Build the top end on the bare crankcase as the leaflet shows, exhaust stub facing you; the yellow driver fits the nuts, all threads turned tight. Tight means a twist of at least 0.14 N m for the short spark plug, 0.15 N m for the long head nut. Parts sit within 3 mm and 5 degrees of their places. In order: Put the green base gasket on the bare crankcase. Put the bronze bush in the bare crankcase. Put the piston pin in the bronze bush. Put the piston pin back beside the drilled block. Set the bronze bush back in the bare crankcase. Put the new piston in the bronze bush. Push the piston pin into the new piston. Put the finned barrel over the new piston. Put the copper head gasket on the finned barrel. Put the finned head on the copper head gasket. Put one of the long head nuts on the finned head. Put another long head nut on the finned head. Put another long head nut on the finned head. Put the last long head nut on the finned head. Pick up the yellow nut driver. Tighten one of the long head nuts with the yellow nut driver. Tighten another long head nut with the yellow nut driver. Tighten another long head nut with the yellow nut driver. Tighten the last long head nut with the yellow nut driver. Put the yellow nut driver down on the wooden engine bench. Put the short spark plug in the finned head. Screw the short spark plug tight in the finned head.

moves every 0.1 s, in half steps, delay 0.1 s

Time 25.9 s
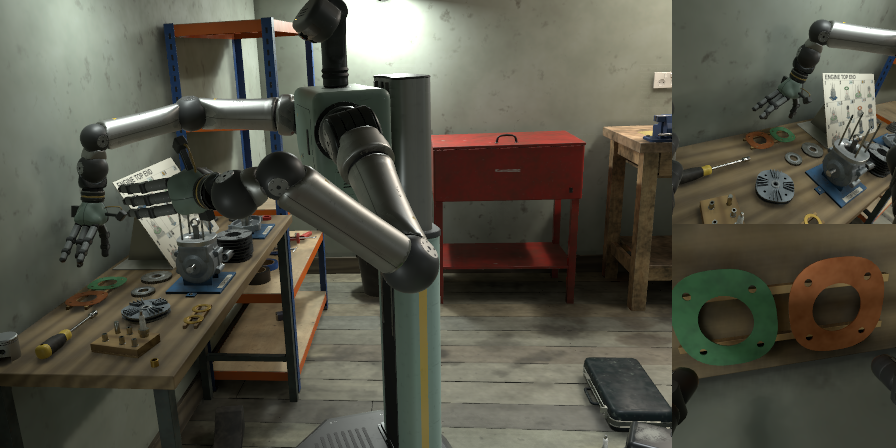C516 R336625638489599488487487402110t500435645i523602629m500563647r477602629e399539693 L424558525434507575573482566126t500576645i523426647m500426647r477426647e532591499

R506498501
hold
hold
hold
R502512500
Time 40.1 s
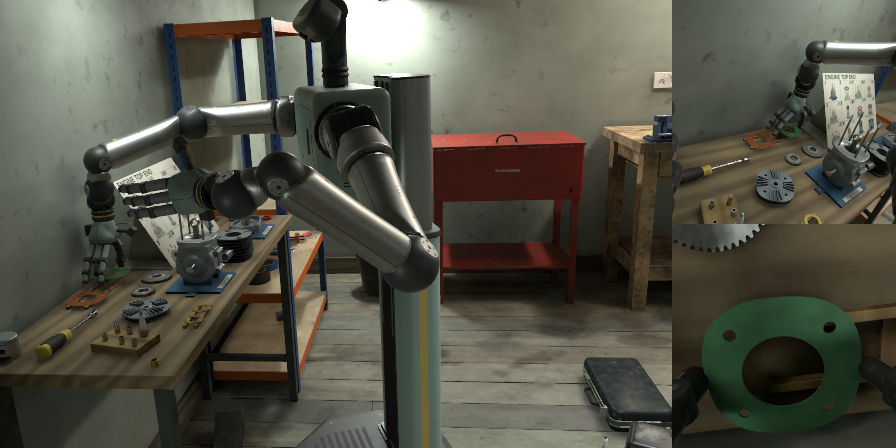C516 R339642655499600498483498402094t500443645i523588639m500555647r477589639e399546695 L424558525434507575573482566126t500576645i523426647m500426647r477426647e532591499

R506442501e500456498
R514430501e503444505 Le498498500
R532424493500500500500e510436521
R556426488500498498500e516434530
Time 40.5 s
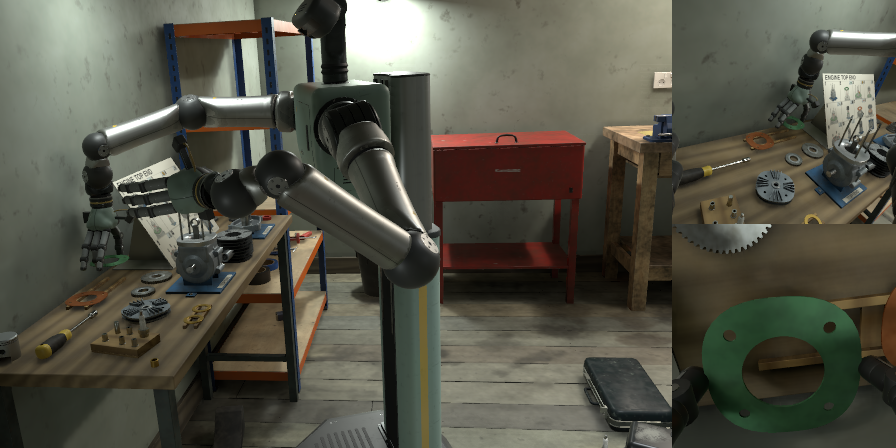C516 R341629654499600498483498402094t500443645i523588639m500555647r477589639e401534698 L424558525434507575573482566126t500576645i523426647m500426647r477426647e532591499

R565420484e520426531
R571426485e521434527
R571428483e524438522
R570428481498498498500e525438516
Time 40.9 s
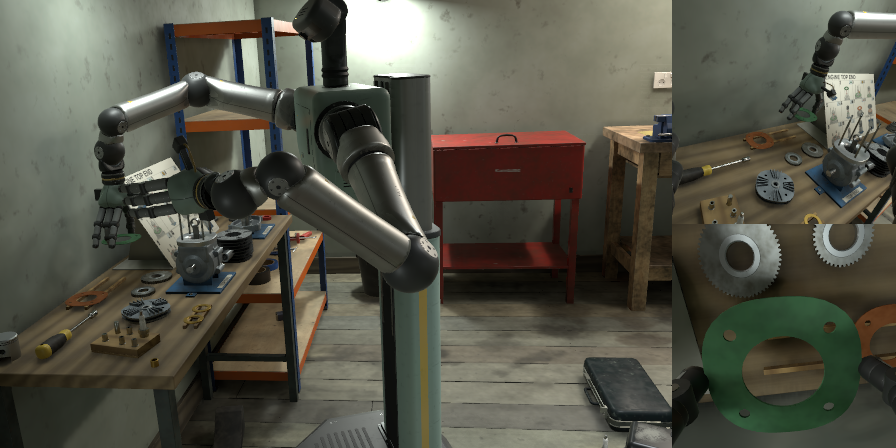C516 R355613651499600498484498401094t500443645i523588639m500555647r477589639e406518706 L424558525434507575573482566126t500576645i523426647m500426647r477426647e532591499

R567428482e528438512
R567426482e529438508
R569426483500498498500e529444507
R569426483e534440503
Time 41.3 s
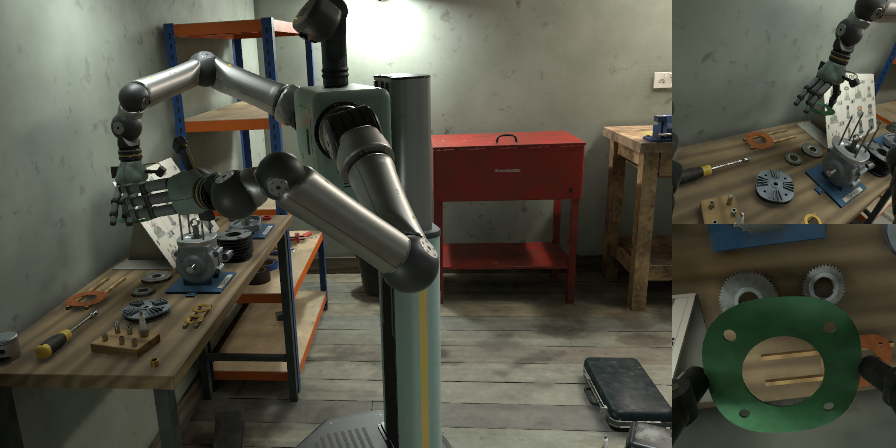C516 R370597646499600497485497401094t500443645i523588639m500555647r477589639e412505709 L424558525434507575573482566126t500576645i523426647m500426647r477426647e531591499

R574432482e534448505
R579440479498498500500e536450504
R585462478e532456503
R587482478500498498500e520474500
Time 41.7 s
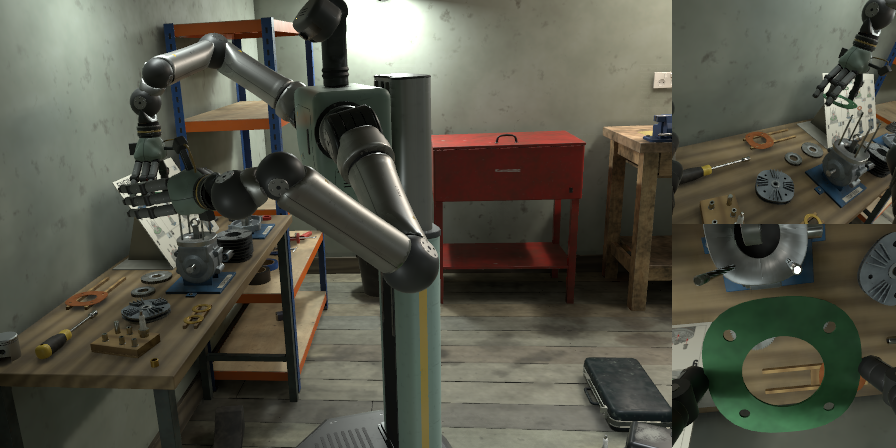C516 R386583641499600497486496401094t500443645i523588639m500555647r477589639e420494711 L424558525434507575573482566126t500576645i523426647m500426647r477426647e531591499

R574498482e506492499
R554506486e500500498
R528504494
R510502500
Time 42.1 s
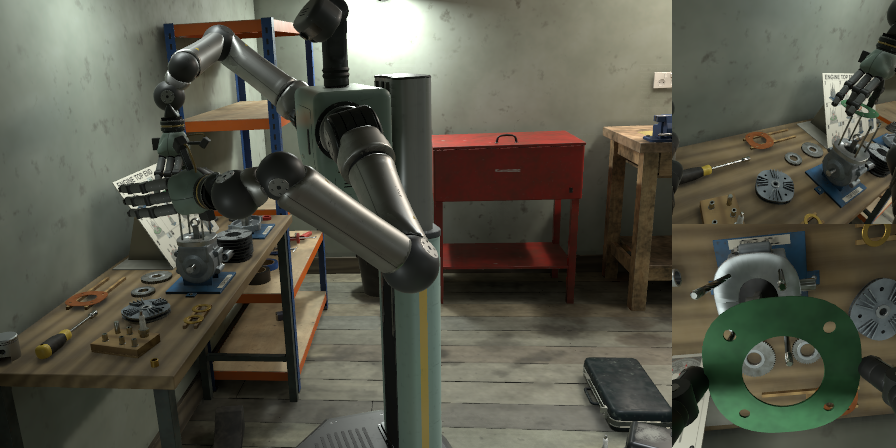C516 R400583637500600497487497401094t500443645i523588639m500555647r477589639e421492711 L424558525434507575573482566126t500576645i523426647m500426647r477426647e531591499

hold
hold
R514502521
R526506541498500498500
